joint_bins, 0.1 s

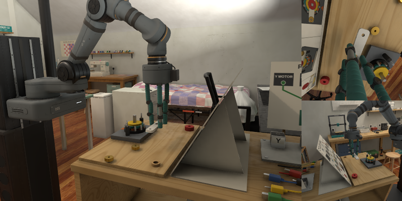R joints -10 15 29 94 -18 65 8, 604 -5 95, 2 0 -100, -50 -86 -1, 39. Torso joints 729. Base. Camera 890 -716 330, -40 90 -20, 92 40 -2

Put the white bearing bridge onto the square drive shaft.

118 137 114 144 129 125 130 70 128 128 128 128
